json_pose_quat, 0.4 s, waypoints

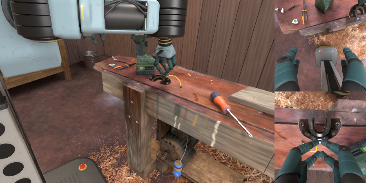R 569 -85 840, 14 4 -99, -28 96 0, 3, tips 19 -10 129, 19 9 129, -19 5 130, -19 -5 130. L 312 127 995, 20 0 -98, 0 -100 0, 112, tips 19 66 131, 19 -66 131, -19 -66 131, -19 66 131. Camera 10 -655 1181, 49 71 -50, 82 -57 -1
{"right": {"position": [0.569, -0.085, 0.840], "rotation": [0.075, -0.143, 0.987, 0.009], "gripper": 0.003, "thumb": [0.019, -0.010, 0.129], "index": [0.019, 0.009, 0.129], "middle": [-0.019, 0.005, 0.130], "ring": [-0.019, -0.005, 0.130]}, "left": {"position": [0.312, 0.127, 0.995], "rotation": [0.002, 0.995, 0.000, 0.101], "gripper": 0.112, "thumb": [0.019, 0.066, 0.131], "index": [0.019, -0.066, 0.131], "middle": [-0.019, -0.066, 0.131], "ring": [-0.019, 0.066, 0.131]}}

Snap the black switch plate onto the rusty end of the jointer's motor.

{"right": {"position": [0.472, -0.151, 0.840], "rotation": [0.070, -0.118, 0.990, 0.010], "gripper": 0.000, "thumb": [0.019, 0.012, 0.115], "index": [0.019, -0.025, 0.103], "middle": [-0.019, -0.031, 0.101], "ring": [-0.019, 0.031, 0.101]}, "left": {"rotation": [0.001, 0.995, 0.000, 0.101]}}
